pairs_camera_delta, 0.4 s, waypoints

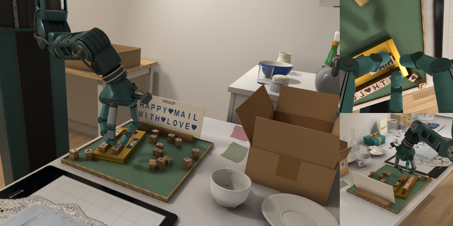R -140 69 733, -10 99 12, -90 -4 -43, 24, tips 0 -21 152, 13 7 149, -22 13 153. Base. Camera 399, 8 -94 -35

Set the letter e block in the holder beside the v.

position x=+44 y=+4 z=-3 rotation rx=-0.1 ry=-34.3 rz=-6.4 grip=+3 thumb thumb_x=+0 thumb_y=+0 thumb_z=+0 index index_x=+5 index_y=+3 index_z=+2 middle middle_x=+2 middle_y=-1 middle_z=+0 | base forward=+0 left=+0 turn_left=+0.0
